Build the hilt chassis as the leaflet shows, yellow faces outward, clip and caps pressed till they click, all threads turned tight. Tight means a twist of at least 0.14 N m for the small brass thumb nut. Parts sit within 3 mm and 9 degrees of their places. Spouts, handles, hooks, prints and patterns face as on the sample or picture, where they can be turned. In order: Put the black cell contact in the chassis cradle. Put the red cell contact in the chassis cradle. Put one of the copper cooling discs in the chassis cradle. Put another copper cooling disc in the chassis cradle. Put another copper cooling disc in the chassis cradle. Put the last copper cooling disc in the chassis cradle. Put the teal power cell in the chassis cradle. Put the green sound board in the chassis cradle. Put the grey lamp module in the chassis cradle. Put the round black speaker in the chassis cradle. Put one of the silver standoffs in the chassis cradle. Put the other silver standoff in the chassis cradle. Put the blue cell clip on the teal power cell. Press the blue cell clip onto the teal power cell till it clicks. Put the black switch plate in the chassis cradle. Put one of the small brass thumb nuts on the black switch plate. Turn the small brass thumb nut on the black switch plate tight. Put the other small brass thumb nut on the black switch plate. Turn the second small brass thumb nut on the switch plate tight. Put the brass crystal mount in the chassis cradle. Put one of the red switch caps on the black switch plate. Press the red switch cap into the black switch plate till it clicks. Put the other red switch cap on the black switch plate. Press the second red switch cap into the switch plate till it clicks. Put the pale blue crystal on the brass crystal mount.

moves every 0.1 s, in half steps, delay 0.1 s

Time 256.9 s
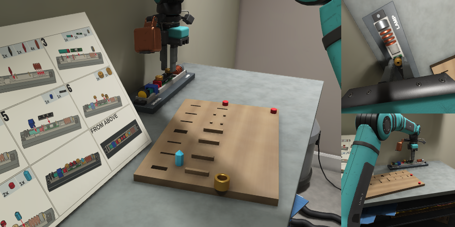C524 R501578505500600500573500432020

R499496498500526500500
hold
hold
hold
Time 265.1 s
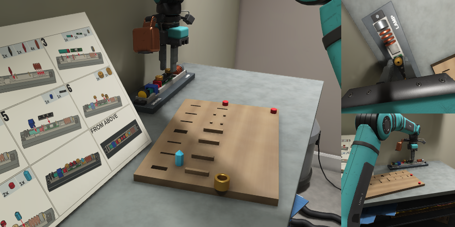C524 R501578505500600500591500458026

R500496497500364500500
R500496497500400500500
R500498497500440500500
hold
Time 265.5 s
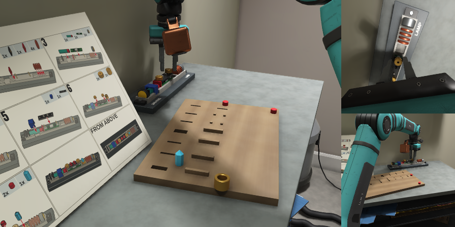C524 R501578505499600500599501516026

R500496497502492499491
hold
hold
hold
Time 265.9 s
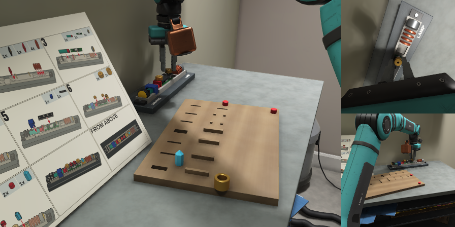C524 R501578505500600500598500520020

R500496497500508500500
R500496497500542500496
R500496497500582500500
R500496497500616500500
R500496497500634500500
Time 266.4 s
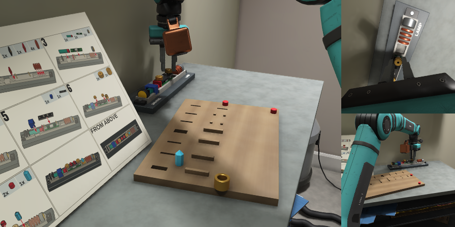C524 R501578505500600500600500496020

R500496497500640500500
R500496497500634500500
R499496498500600500500
R499496498500560500500
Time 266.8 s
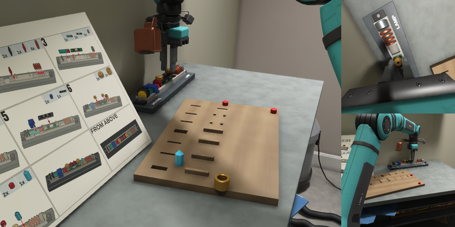C524 R501578505500600500573500432020

hold
hold
hold
hold
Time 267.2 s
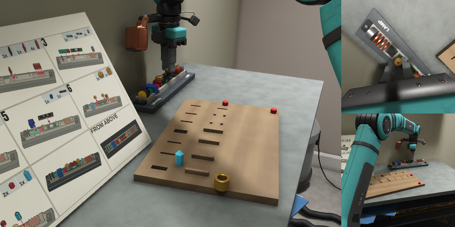C524 R501578505500600500559500419020

R499496498500498500510
R499496498500498500506
hold
hold
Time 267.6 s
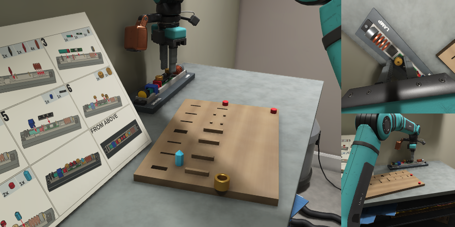C524 R501578505500600500560500420026

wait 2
R502496499500494500500
R500496497500458500500
R500496497500418500500
R500496497500384500500
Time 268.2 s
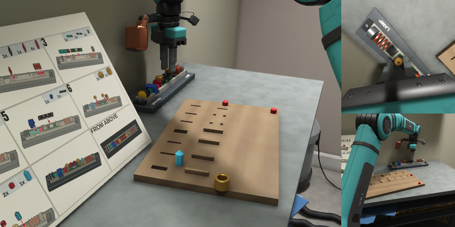C524 R501578505500600500567500426026

R500496497500366500500
R500496497500360500500
R500498497500364500500
R500496497500400500500
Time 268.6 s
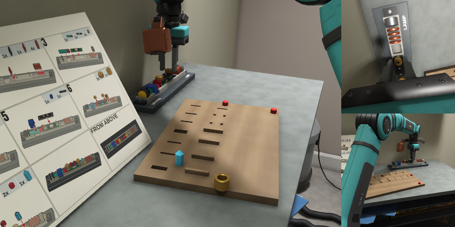C524 R501578505500600500599500485026

R500498497500440500500
hold
R500496497500492500490
hold
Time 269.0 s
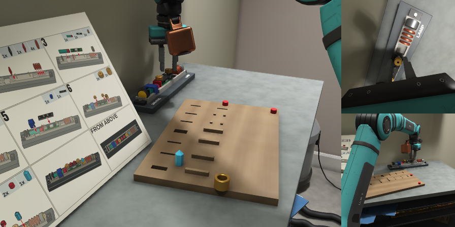C524 R501578505500600500598500520026

hold
hold
hold
hold
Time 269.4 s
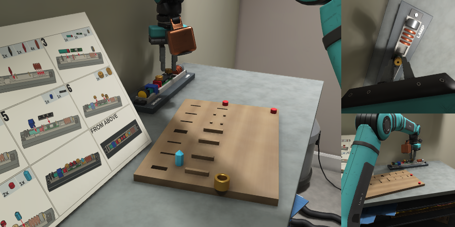C524 R501578505500600500598500520020

R500498500500506500500
R502498499500542500500
R502498499500582500500
R502498499502618499500
R499498498502634499500
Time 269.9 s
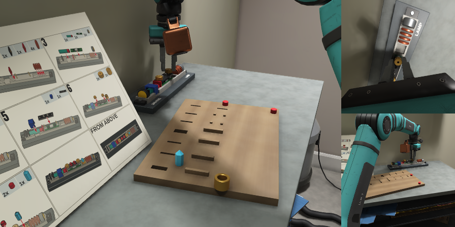C524 R501578505500600500600500497020

R499498498502640499500
R499498498500636500500
R499496498501600502500
R500496500501560502500
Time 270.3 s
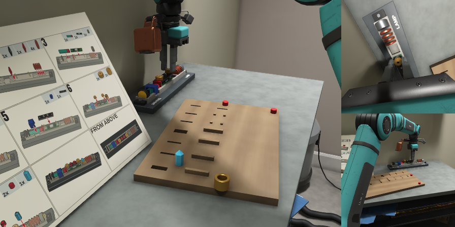C524 R501578505500600500573500432020

hold
hold
hold
hold
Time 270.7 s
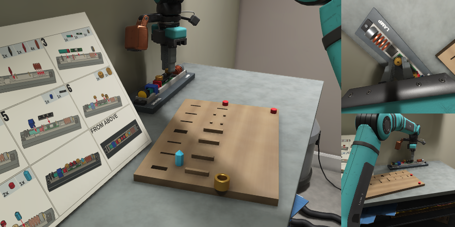C524 R501578505500600500560500420020

R499496498500500500510
R499496498500500500506
hold
R500496497
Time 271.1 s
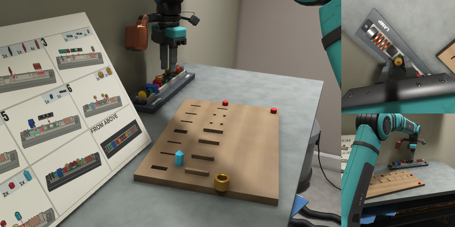C524 R501578505500600499560499420026

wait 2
R500498497503494500500
R500498497503458500500
R500496497500418500500
R500496497500382500500
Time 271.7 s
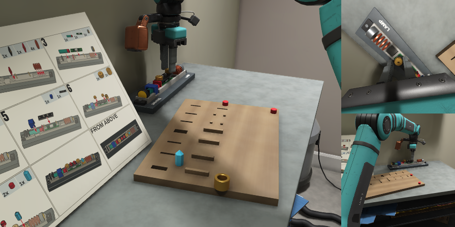C524 R501578505500600500567500426026

R500496497500366500500
R500498497500360500500
R500496497500366500500
R500498497500400500500
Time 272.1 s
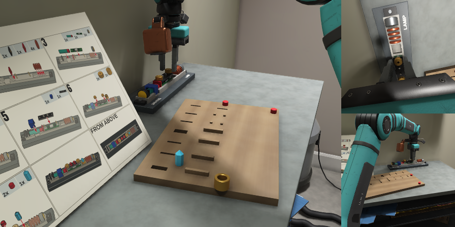C524 R501578505500600500599500485026

R500498500500440500500
hold
R500496497502492499491
R500496497
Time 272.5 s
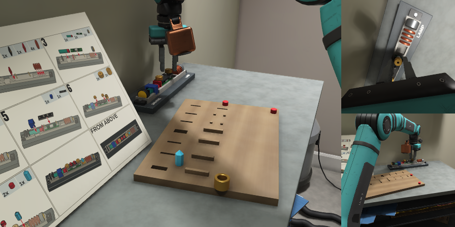C524 R501578505499600500598501519026

hold
hold
R500496497500506500500
R500496497500542500496
R500496497500582500500
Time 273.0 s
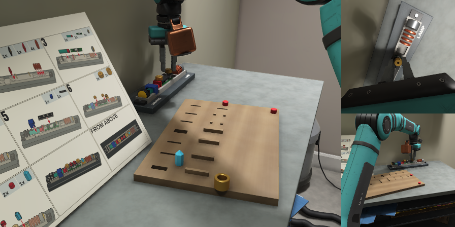C524 R501578505500600500598500518020

R500496497500618500500
R500496497500634500500
R500496497500640500500
R500494497500634500500
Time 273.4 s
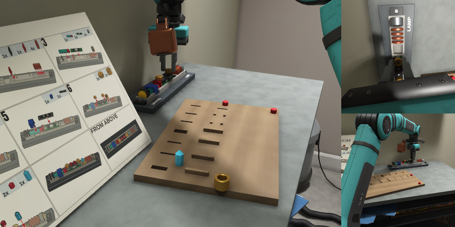C524 R501578505500600500592500461020

R500494497500600500500
hold
hold
hold
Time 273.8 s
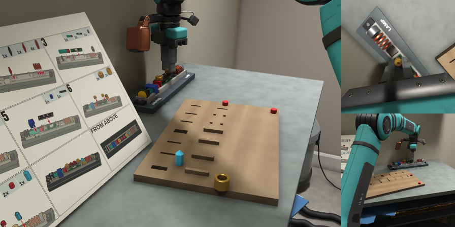C524 R501578505500600500561500421020

hold
hold
R499494498500500500510
R499494498500500500506
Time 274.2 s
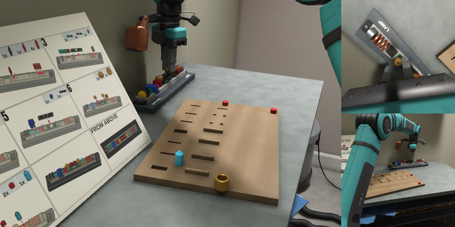C524 R501578505500600500560500420020

hold
R500498497
R500498497
hold
R500496497500494500500
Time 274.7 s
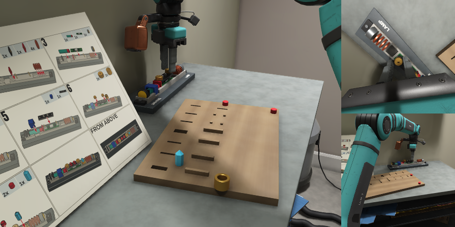C524 R501578505500600500560500420026

R500496497500458500500
R500496497500418500500
R500496497500384500500
R500498497500366500500
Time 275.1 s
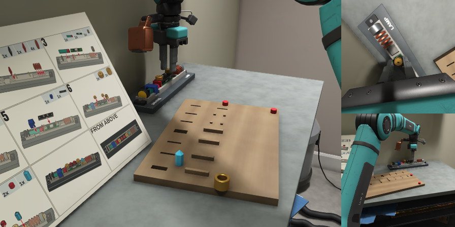C524 R501578505500600500582500443026

R499498498500360500500
R499498498500364500500
R499496498500400500500
R500496497500440500500
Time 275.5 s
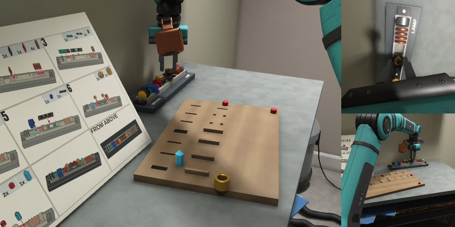C524 R501578505500600500600500509026

hold
R500496497500492500490
hold
hold
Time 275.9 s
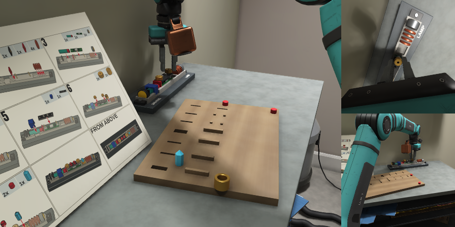C524 R501578505500600500598500520020

hold
R500496497500508500500
R500496497500542500500
R500496497500582500500
R500496497500616500500
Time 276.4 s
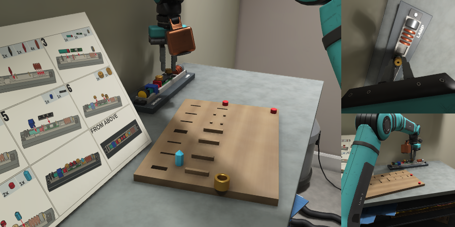C524 R501578505500600500599500510020

R500496497500634500500
R500496497500640500500
R500496497500634500500
R499496498500600500500
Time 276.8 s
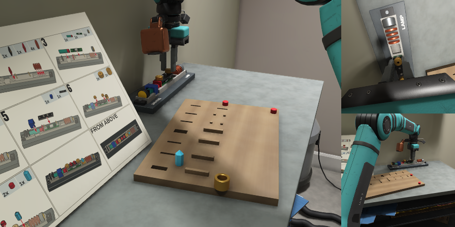C524 R501578505500600500584500445020

hold
R499496498500526500500
hold
hold
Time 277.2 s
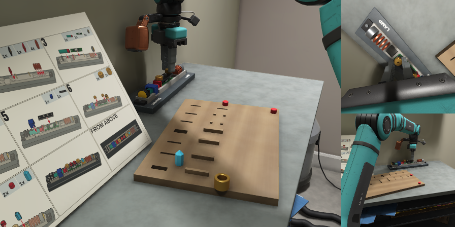C524 R501578505500600500560500420020

hold
R499496498500500500510
R499496498500498500506
hold
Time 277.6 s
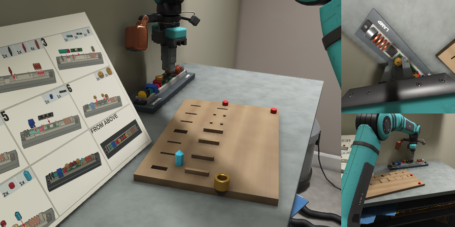C524 R501578505500600500559500419028

hold
hold
hold
R500496497500494500500
R500496497500458500500
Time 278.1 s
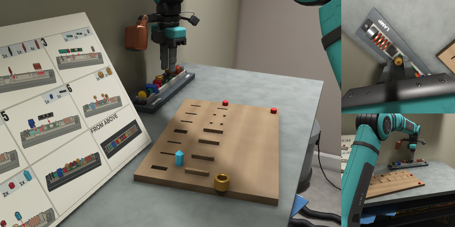C524 R501578505500600500560500420026

R500498497501418502500
R500498497501384502500
R500496497500366500500
R500496497502360499500
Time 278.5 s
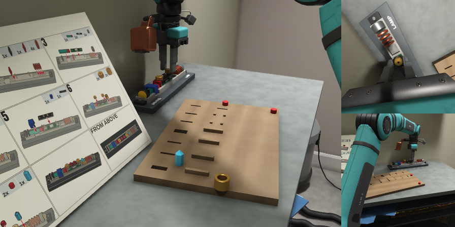C524 R501578505500600500587500450026

R500496497502364499500
R500498497502400499500
R500496497500440500500
hold
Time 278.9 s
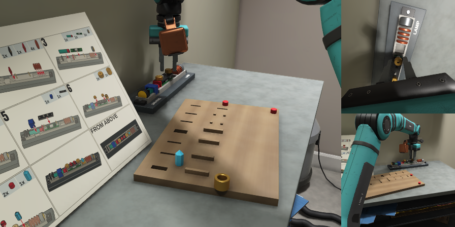C524 R501578505500600500599500513026

R499496498500492500491
hold
hold
hold
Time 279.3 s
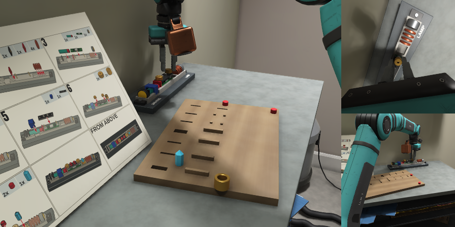C524 R501578505500600500598500520020

R500496497500508500496
R502496499500542500500
R502496499500582500500
R500496497500616500500
R500496497500634500500
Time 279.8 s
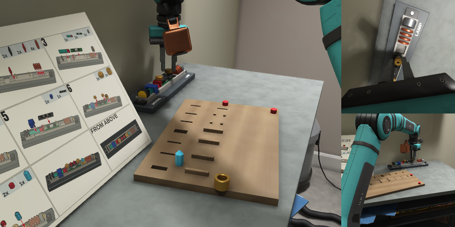C524 R501578505500600500600500496020

R500496497500640500500
R499496498500634500500
R499496498500600500500
R499496498500560500500
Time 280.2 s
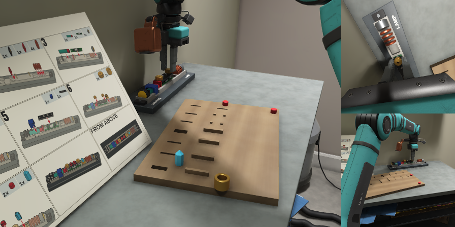C524 R501578505500600500573500432020

hold
hold
hold
hold
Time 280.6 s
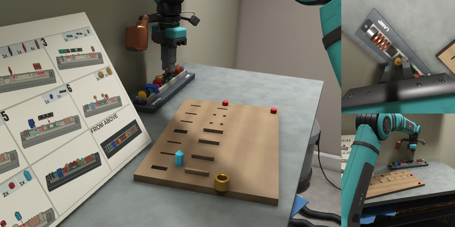C524 R501578505500600500559500420020

R499496498500498500510
R499496498500498500506
hold
hold
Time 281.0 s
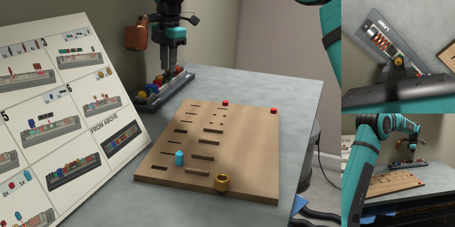C524 R501578505500600500560500420026

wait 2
R502498499502494499500
R500498497502458499500
R500496497500418500500
R500496497500384500500
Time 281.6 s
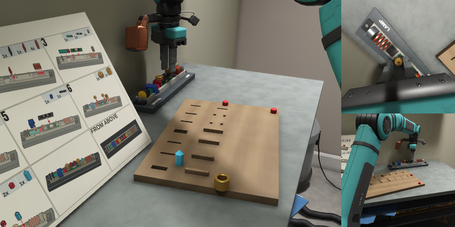C524 R501578505500600500567500426026

R500496497500366500500
R500498497500360500500
R500496497500364500500
R500496497500400500500
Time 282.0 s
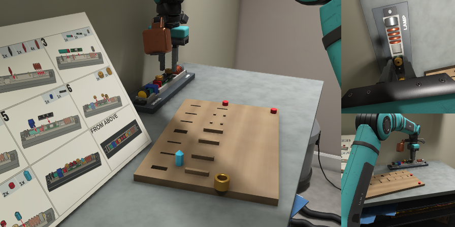C524 R501578505500600500599500485026

R500496497500440500500
hold
R500496497500492500490
hold
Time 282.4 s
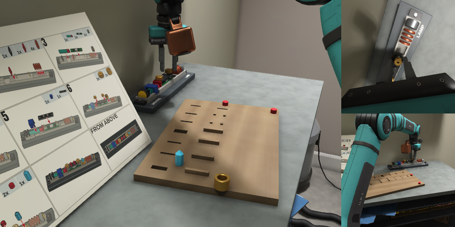C524 R501578505500600500598500520026

hold
hold
R500496497500508500500
R500496497500542500500
R500496497500582500500
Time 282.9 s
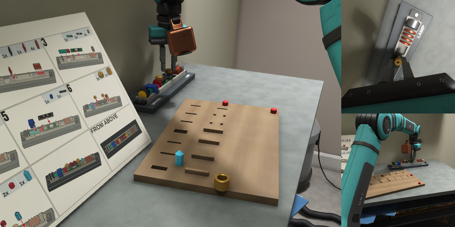C524 R501578505500600500598500518020

R500496497500616500500
R500496497500634500500
R500496497500640500500
R499496498500634500500
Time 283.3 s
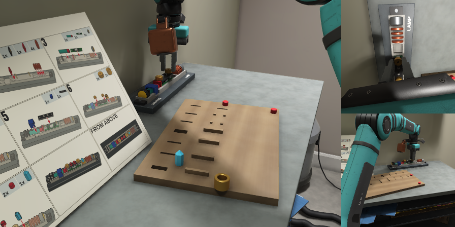C524 R501578505500600500592500462020

R499496498500600500500
R499496498500560500500
hold
hold
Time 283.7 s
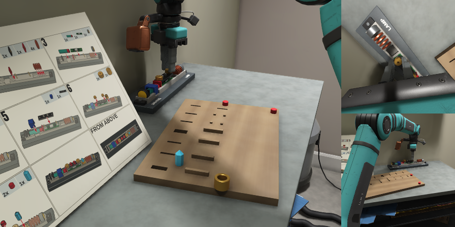C524 R501578505500600500561500421020

hold
hold
R499496498500498500510
R499496498500498500506
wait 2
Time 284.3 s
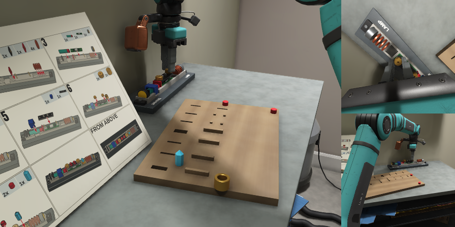C524 R501578505500600500559500419020

hold
hold
hold
hold
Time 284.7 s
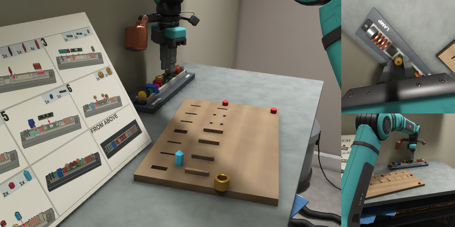C524 R501578505500600500560500420026

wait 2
R502498499500494500500
R502498499500458500500
R502498499500418500500
R500496497500384500500
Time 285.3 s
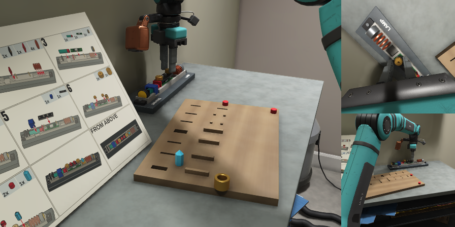C524 R501578505500600500572500430026

R500496497500366500500
R500496497500360500500
R500496497500364500500
R500496497500400500500
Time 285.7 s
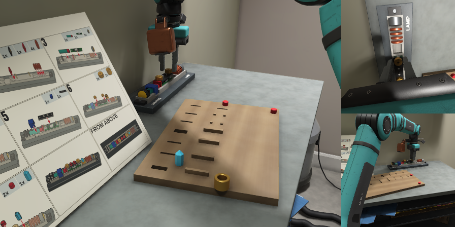C524 R501578505500600500600500494026

R500496497502440499500
hold
R500496497502492499490
hold
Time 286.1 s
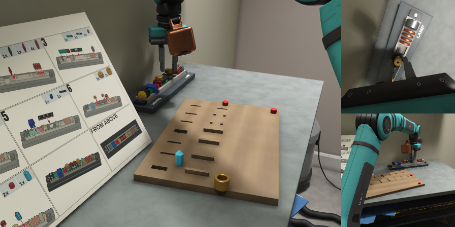C524 R501578505500600500598500520021

R500498497500500500500
hold
R500498497500508500500
R500498497500542500500
R500498497500582500500
R500498497500616500500
